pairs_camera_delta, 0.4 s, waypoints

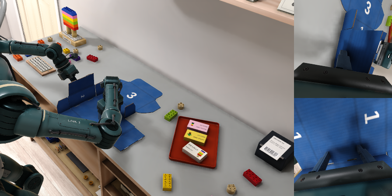R -174 90 1413, -13 72 68, 73 -39 55, 84. L -328 -49 1479, 46 79 42, 62 5 -78, 0. Base. Camera 954, 3 -79 -61

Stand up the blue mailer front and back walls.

R: position x=-1 y=+10 z=+7 rotation rx=-0.1 ry=-0.1 rz=+0.2 grip=+1 | L: position x=-30 y=-43 z=+13 rotation rx=+1.1 ry=-0.9 rz=+1.2 grip=+1 | base forward=+0 left=+0 turn_left=+0.0
